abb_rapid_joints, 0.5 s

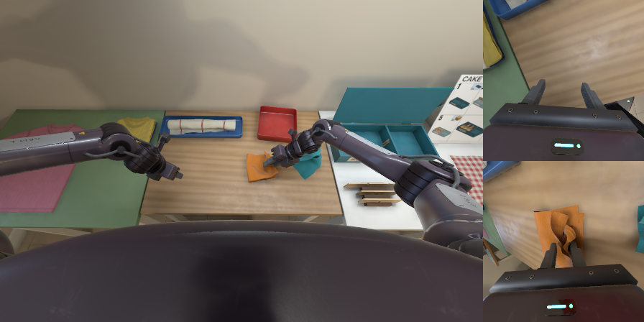R joints 44 37 -71 67 -56 8 103, 482 -118 33, -3 59 -81, 4 -81 -59, 26. L joints 80 66 -115 117 -49 -29 107, 412 265 122, 26 0 -97, -42 -90 -11, 72. Torso joints 864. Base. Head 0 62. Camera 120 1 755, 47 0 -88, 0 -100 0
T_ROB_R: MoveAbsJ [44.3,36.8,-70.8,66.7,-55.6,7.8,103.0], vmax, fine, tool0;
T_ROB_R: g_MoveTo 26.4;
T_ROB_L: MoveAbsJ [80.4,65.5,-114.8,116.6,-48.9,-28.8,106.9], vmax, fine, tool0;
T_ROB_L: g_MoveTo 72.1;
Set_torso [863.8];
Set_base [0.0,0.0,0.0];
Set_head [0.0,62.0];

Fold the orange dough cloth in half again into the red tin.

T_ROB_R: MoveAbsJ [47.9,38.1,-71.3,83.4,-60.4,-15.0,117.6], vmax, fine, tool0;
T_ROB_L: MoveAbsJ [80.3,65.5,-114.8,116.4,-48.9,-28.7,106.8], vmax, fine, tool0;
Set_base [0.1,-0.1,0.0];
Set_head [0.0,61.9];
